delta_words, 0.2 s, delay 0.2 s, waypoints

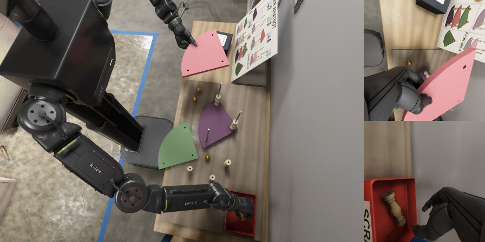R 181 850 -99, 16 78 -61, 97 0 25, 19, tips 13 17 104, 12 62 105, 5 36 62, -8 34 56, -18 33 50. L 5 662 586, 62 -8 -78, -7 -100 4, 5, tips 13 -32 103, 19 -50 104, 5 -50 104, -8 -36 47, -18 -35 43. Base. Camera 941, -8 94 34, 100 8 0

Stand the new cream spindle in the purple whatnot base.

R up 3 open 1t500499500i500500500m500500500l500500500 L up 3 tipaway 0 close 5t506459470i497523487m499523485r500501501l501501501 B500499500
